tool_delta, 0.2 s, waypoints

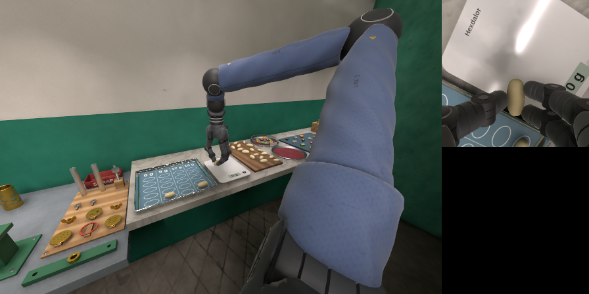R -18 328 632, 1 100 1, 80 0 -59, 16, tips 0 -20 176, 15 18 178, -15 18 177. Base. Head -56 22. Camera 406, 0 38 92, 100 0 0

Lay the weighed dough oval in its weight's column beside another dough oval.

R460491501500499519485t500502499i500498499m500498499 B500500500
